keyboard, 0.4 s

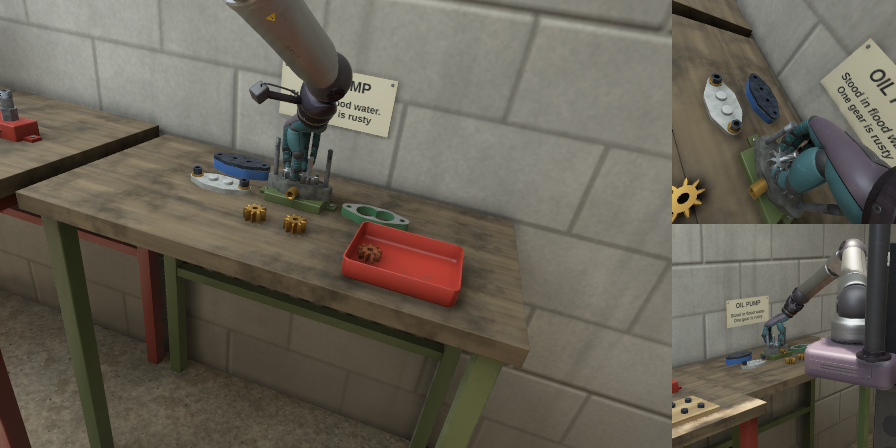R -42 326 807, 0 100 1, -29 -1 96, 25, tips 15 26 124, 20 66 125, 4 66 126, -12 60 121, -28 62 109. Base. Camera 389, 7 47 88, 99 -14 0

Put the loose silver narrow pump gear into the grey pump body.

> d1 r1 z5 thumb -1 -22 5 index 0 14 3 middle 0 11 2 ring 0 4 0 little 0 4 0
